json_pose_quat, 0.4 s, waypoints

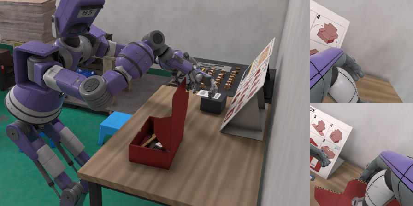R 612 -22 273, 7 22 -97, 100 4 8, 26, tips 15 27 124, 21 67 125, 4 68 125, -13 67 122. L 669 110 195, 2 -91 -41, -100 0 -5, 52, tips 15 -14 124, 21 -80 125, 4 -80 125, -12 -81 122. Base. Camera 853 -1213 764, -26 86 -43, 95 31 4
{"right": {"position": [0.612, -0.022, 0.273], "rotation": [0.053, -0.683, -0.721, -0.104], "gripper": 0.026, "thumb": [0.015, 0.027, 0.124], "index": [0.021, 0.067, 0.125], "middle": [0.004, 0.068, 0.125], "ring": [-0.013, 0.067, 0.122]}, "left": {"position": [0.669, 0.110, 0.195], "rotation": [0.369, 0.584, -0.602, 0.399], "gripper": 0.052, "thumb": [0.015, -0.014, 0.124], "index": [0.021, -0.080, 0.125], "middle": [0.004, -0.080, 0.125], "ring": [-0.012, -0.081, 0.122]}, "base": [0.000, 0.000, 0.000]}

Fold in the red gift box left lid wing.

{"right": {"position": [0.613, -0.022, 0.256], "rotation": [0.059, -0.684, -0.721, -0.092], "gripper": 0.013, "thumb": [0.015, 0.039, 0.122], "index": [0.021, 0.060, 0.124], "middle": [0.004, 0.064, 0.124]}, "left": {"thumb": [0.015, -0.013, 0.124]}}
